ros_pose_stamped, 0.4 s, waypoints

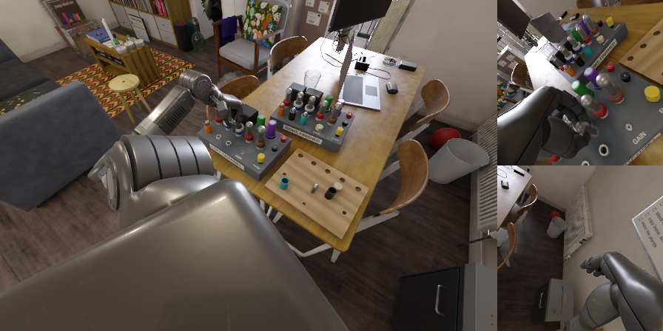R 553 -228 1336, 0 0 -100, 100 0 0, 96, tips 15 -12 123, 21 106 124, 4 106 125, -13 107 122, -28 104 102. L 281 573 934, 0 -1 -100, -99 -12 0, 11, tips 14 -34 123, 25 -60 125, 6 -60 125, -10 -43 56, -22 -42 51. Base. Head 58 54. Camera 30 63 1452, 31 49 -81, 85 -53 0
right_pose: {position: {x: 0.5527, y: -0.2277, z: 1.3359}, orientation: {x: 0.707, y: 0.707, z: 0.000, w: 0.001}}
right_gripper: {position: 0.0960}
right_thumb: {thumb_x: 0.0149, thumb_y: -0.0120, thumb_z: 0.1231}
right_index: {index_x: 0.0211, index_y: 0.1056, index_z: 0.1242}
right_middle: {middle_x: 0.0039, middle_y: 0.1063, middle_z: 0.1253}
right_ring: {ring_x: -0.0125, ring_y: 0.1067, ring_z: 0.1216}
right_little: {little_x: -0.0281, little_y: 0.1044, little_z: 0.1022}
left_pose: {position: {x: 0.2815, y: 0.5735, z: 0.9336}, orientation: {x: 0.749, y: -0.663, z: 0.003, w: 0.001}}
left_gripper: {position: 0.0111}
left_thumb: {thumb_x: 0.0144, thumb_y: -0.0337, thumb_z: 0.1235}
left_index: {index_x: 0.0247, index_y: -0.0598, index_z: 0.1251}
left_middle: {middle_x: 0.0055, middle_y: -0.0598, middle_z: 0.1252}
left_ring: {ring_x: -0.0101, ring_y: -0.0426, ring_z: 0.0559}
left_little: {little_x: -0.0217, little_y: -0.0418, little_z: 0.0511}
base: {forward: 0.0000, left: 0.0000, turn_left: 0.000}
head: {pan: 1.008, tilt: 0.950}

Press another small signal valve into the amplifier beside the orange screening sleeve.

right_pose: {position: {x: 0.5525, y: -0.2273, z: 1.3360}, orientation: {x: 0.707, y: 0.707, z: -0.001, w: -0.001}}
left_pose: {position: {x: 0.2421, y: 0.6467, z: 0.8946}, orientation: {x: 0.751, y: -0.660, z: -0.001, w: -0.001}}
left_gripper: {position: 0.0000}
left_thumb: {thumb_x: 0.0171, thumb_y: -0.0585, thumb_z: 0.1135}
left_index: {index_x: 0.0217, index_y: -0.0464, index_z: 0.1201}
left_middle: {middle_x: 0.0056, middle_y: -0.0470, middle_z: 0.1192}
left_ring: {ring_x: -0.0106, ring_y: -0.0420, ring_z: 0.0561}
left_little: {little_x: -0.0211, little_y: -0.0417, little_z: 0.0508}
